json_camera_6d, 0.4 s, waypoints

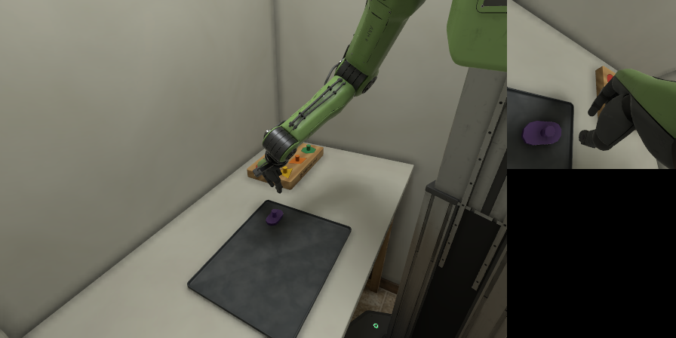R 67 54 896, 33 76 57, -47 -39 79, 15, tips 15 26 124, 16 68 125, 6 44 74, -10 40 66. Base. Camera 632, -9 -85 -52
{"arm": {"position": [0.067, 0.054, 0.896], "rotation": [-0.822, 0.524, -0.226, -0.468, -0.393, 0.792], "gripper": 0.015, "thumb": [0.015, 0.026, 0.124], "index": [0.016, 0.068, 0.125], "middle": [0.006, 0.044, 0.074], "ring": [-0.010, 0.040, 0.066]}, "base": [0.000, 0.000, 0.000]}

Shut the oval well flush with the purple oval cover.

{"arm": {"position": [0.057, 0.065, 0.878], "rotation": [-0.899, 0.403, 0.172, -0.091, -0.557, 0.825], "gripper": 0.015, "thumb": [0.015, 0.027, 0.124], "index": [0.016, 0.068, 0.125], "middle": [0.006, 0.044, 0.073], "ring": [-0.010, 0.041, 0.066]}, "base": [0.000, 0.000, 0.000]}
